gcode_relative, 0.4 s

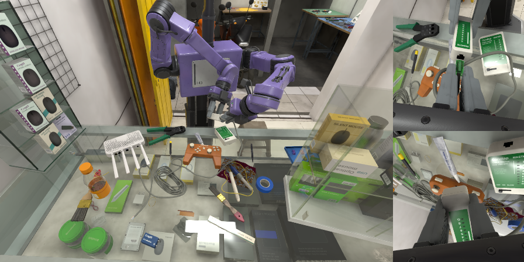R 391 -52 1115, 51 -41 -75, 8 90 -43, 31. L 492 -34 1173, -56 -32 -77, 8 90 -43, 10. Base. Camera 1011 -256 1608, -73 15 -67, 20 98 -1

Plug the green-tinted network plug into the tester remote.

T1 G91 G1 X0.0 Y0.0 Z0.0 A0.0 B0.0 C0.0 S0.3
T2 G91 G1 X-0.2 Y0.1 Z-0.4 A0.0 B0.0 C0.0 S0.3
